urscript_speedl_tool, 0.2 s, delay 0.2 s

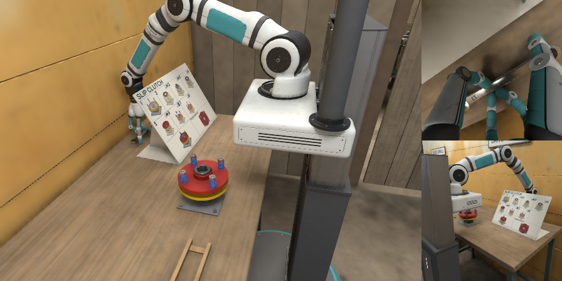R -327 583 1086, 6 100 -2, -96 6 28, 14, tips 0 -16 134, 95 -31 142, 9 12 133, -9 12 133, -95 -31 142. Base. Camera 591, -2 51 86, 100 4 0

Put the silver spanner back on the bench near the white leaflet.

speedl(in_tool([0.000, -0.001, 0.005, 0.00, 0.00, 0.00]), a=5)
rq_move(255)
set_thumb([0.000, 0.000, 0.000])
set_index([0.000, 0.000, 0.000])
set_middle([0.000, 0.000, 0.000])
set_ring([0.000, 0.000, 0.000])
set_little([0.000, 0.000, 0.000])
set_base([0.000, 0.000, 0.00])
